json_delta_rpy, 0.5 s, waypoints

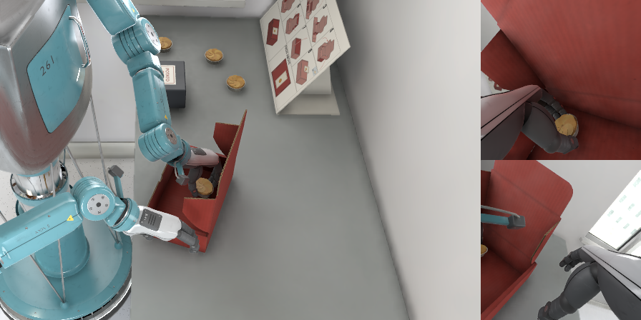R 419 -202 916, 17 17 -97, 98 -3 17, 84, tips 15 -3 125, 21 97 125, 4 96 125. L 447 19 822, 15 -13 -98, -63 -78 0, 39, tips 15 -13 125, 21 -67 126, 4 -67 126. Base. Camera 567 -756 1956, -4 61 -79, 97 20 11

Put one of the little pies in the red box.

{"right": {"position": {"x": 0.2, "y": -0.2, "z": 0.3}, "thumb": {"thumb_x": -0.4, "thumb_y": 0.7, "thumb_z": -0.1}, "middle": {"middle_x": 0.0, "middle_y": 0.0, "middle_z": 0.1}}, "left": {"position": {"x": -0.6, "y": 1.1, "z": -19.2}, "rotation": {"roll": -0.2, "pitch": -0.2, "yaw": -0.2}, "grip": 0.25, "thumb": {"thumb_x": 1.0, "thumb_y": -6.0, "thumb_z": -1.0}, "index": {"index_x": -0.1, "index_y": 3.6, "index_z": -0.8}, "middle": {"middle_x": 0.0, "middle_y": 2.0, "middle_z": -1.0}}, "base": {"forward": 0.0, "left": -0.2, "turn_left": 0.0}}
